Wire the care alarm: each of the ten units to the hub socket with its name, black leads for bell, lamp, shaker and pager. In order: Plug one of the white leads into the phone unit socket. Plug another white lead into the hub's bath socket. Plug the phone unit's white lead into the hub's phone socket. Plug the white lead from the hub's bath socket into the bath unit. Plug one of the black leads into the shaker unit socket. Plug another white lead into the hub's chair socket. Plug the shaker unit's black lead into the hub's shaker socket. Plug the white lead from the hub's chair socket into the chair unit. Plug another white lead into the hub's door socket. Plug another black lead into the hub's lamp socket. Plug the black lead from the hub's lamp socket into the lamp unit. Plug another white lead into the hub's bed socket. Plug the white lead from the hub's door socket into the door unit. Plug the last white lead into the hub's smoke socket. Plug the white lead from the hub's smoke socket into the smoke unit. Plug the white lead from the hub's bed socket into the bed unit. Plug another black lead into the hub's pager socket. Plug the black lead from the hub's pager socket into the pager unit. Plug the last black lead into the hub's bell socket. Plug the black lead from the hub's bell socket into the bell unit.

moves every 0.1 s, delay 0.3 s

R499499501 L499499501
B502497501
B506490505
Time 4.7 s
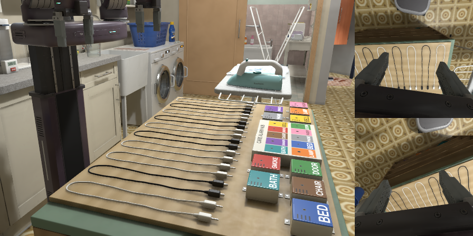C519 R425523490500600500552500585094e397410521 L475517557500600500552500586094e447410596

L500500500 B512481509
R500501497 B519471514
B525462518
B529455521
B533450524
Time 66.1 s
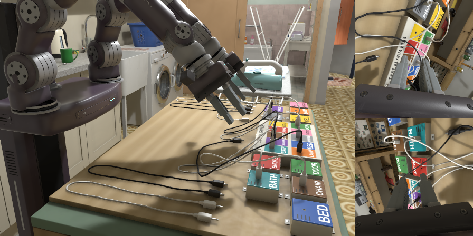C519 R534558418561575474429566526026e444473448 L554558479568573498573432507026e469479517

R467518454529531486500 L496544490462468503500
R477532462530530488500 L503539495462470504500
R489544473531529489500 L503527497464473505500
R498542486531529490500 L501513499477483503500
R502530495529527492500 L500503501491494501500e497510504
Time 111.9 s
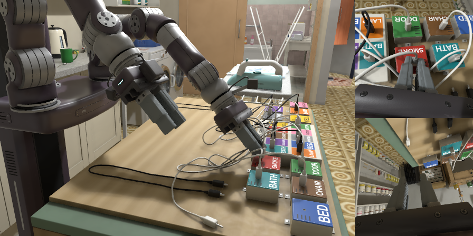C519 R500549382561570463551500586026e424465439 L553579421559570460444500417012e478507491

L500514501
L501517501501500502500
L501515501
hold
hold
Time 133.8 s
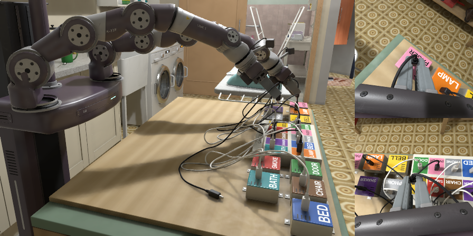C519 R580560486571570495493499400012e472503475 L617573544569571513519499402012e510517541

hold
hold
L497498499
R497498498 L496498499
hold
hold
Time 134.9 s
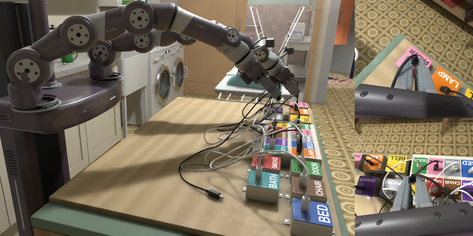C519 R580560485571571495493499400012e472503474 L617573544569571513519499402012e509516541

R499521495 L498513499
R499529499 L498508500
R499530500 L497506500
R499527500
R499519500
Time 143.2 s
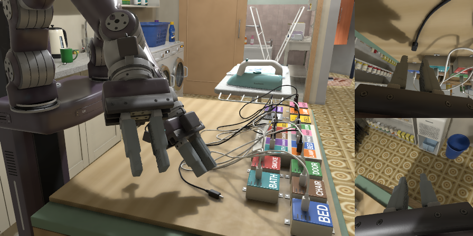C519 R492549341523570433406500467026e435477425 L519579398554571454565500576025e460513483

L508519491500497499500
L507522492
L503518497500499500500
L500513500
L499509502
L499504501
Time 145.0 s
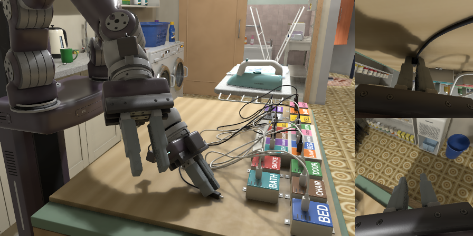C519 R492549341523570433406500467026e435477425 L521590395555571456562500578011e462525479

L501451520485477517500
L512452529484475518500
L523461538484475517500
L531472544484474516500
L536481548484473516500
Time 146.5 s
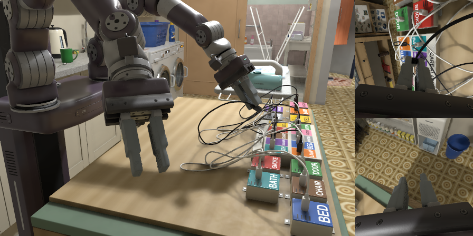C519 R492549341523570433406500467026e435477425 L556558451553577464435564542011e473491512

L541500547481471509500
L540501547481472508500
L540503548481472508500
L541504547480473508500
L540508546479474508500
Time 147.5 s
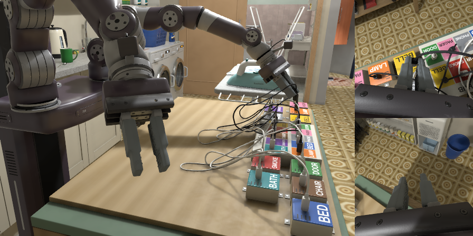C519 R492549341523570433406500467026e435477425 L601566499560573467437519425011e500508533

L499504500496494501500
hold
hold
hold
hold
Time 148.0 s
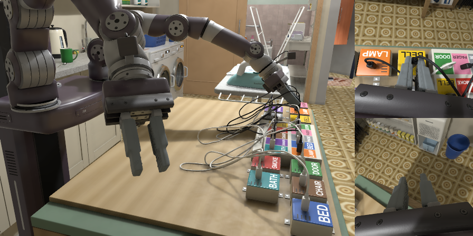C519 R492549341523570433406500467026e435477425 L603573502563571467454500411011e501512534

L498500500
hold
hold
hold
L498506500
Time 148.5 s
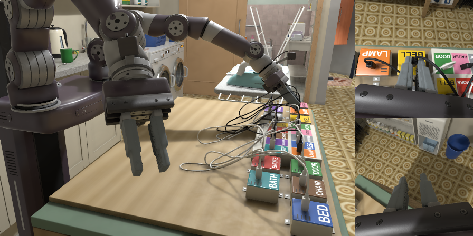C519 R492549341523570433406500467026e435477425 L603573502563571467454500411011e501512534

L498514500
L499517500
L499514501499501500500
L498507501
L498506501
hold
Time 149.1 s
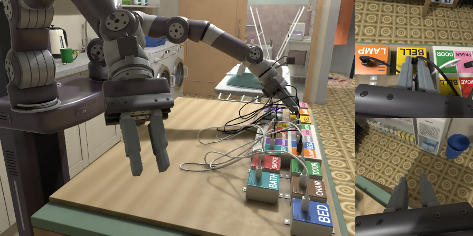C519 R492549341523570433406500467026e435477425 L603578501563571467454500411011e502515533

hold
L499509500501500502500
L499512500
L500516500501500502500
L500520500501500503500
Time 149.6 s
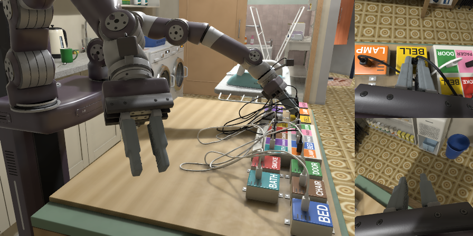C519 R492549341523570433406500467026e435477425 L603578501563570466454499411011e502516534

L500518500
hold
hold
hold
hold
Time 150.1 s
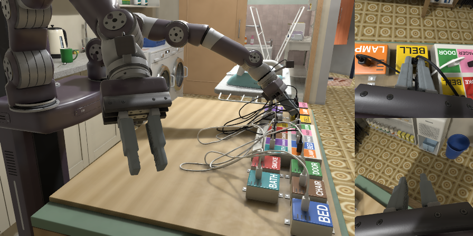C519 R491549341523570433406500467026e435477425 L603580501563570467454500411011e503518533

L499509500501500502500
L498502501500500501500
L498499501
L498497500
hold
hold
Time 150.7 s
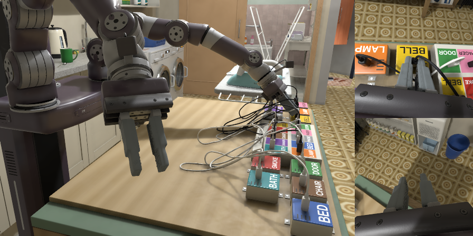C519 R492549341523570433406500467026e435478425 L603580501563570467454500411011e502516533

hold
hold
L498497501499500500510
L498497501499500500506
hold
hold
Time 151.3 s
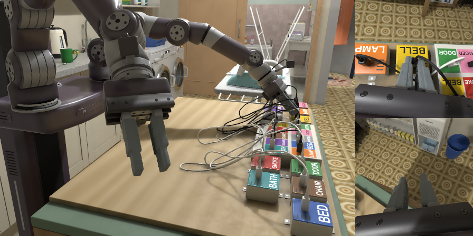C519 R492549341523570433406499467026e435477425 L603580501563571467454500411011e502516533

L494496503
L485488508
L476477513
L471468516
L470460516500500500508
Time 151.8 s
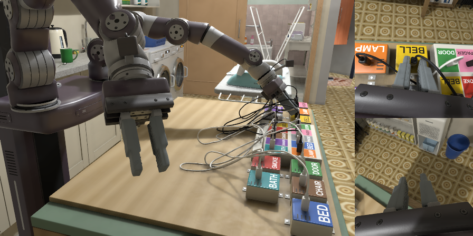C519 R492549341523570433406499467026e435477425 L601578502563570467454499411017e500512534

L471453515e470463510
L475452514
L481457511
L488470507
L494485503
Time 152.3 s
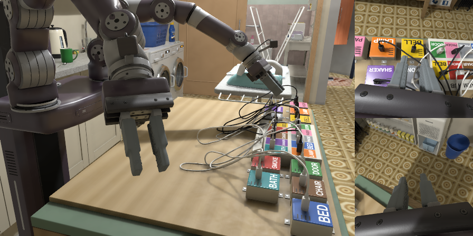C519 R492549341523570433406500467026e435477425 L589561509564570466454499411025e488496539

hold
hold
hold
hold
hold
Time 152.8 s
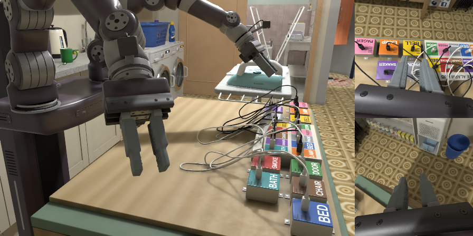C519 R492549341523570433406499467026e435478425 L583548512563570467454499411025e481487541

hold
hold
hold
hold
hold
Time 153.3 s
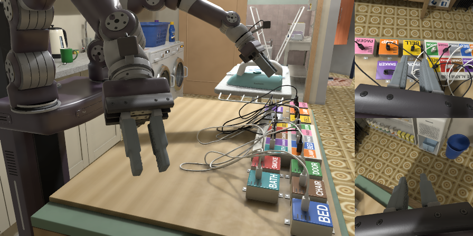C519 R492549341523570433406500467026e435478425 L583548512563570467454499411025e481487541

hold
hold
hold
hold
hold
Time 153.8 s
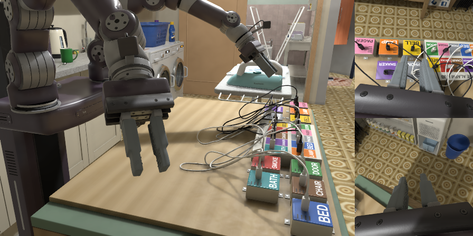C519 R492549341523570433406500467026e435478425 L583548512563570467454499411025e481487541

done
